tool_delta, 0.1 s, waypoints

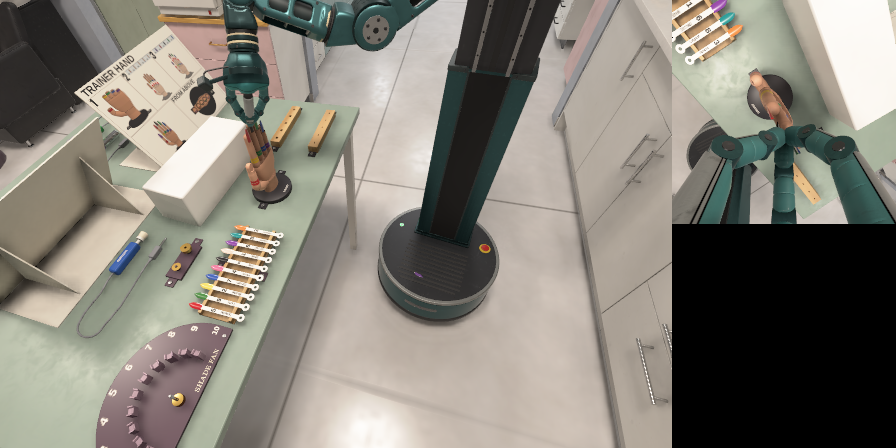R -234 446 670, -21 97 6, -20 -11 97, 0, tips 0 -6 152, 7 4 153, -7 4 152. Base. Camera 1556, -6 79 61, 100 7 0

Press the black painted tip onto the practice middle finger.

R501500500501499500508t501515492i481485484m518489486 B500500500
